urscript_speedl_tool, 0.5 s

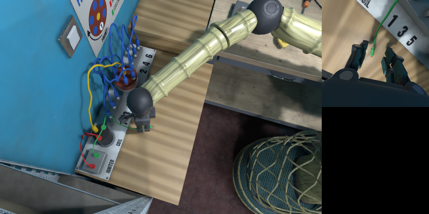R -59 882 269, -2 100 0, -10 0 100, 48. Camera 953, 2 93 36, 100 -2 0

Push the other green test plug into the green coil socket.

speedl(in_tool([-0.005, -0.008, 0.035, 0.02, 0.14, -0.12]), a=5)
rq_move(201)
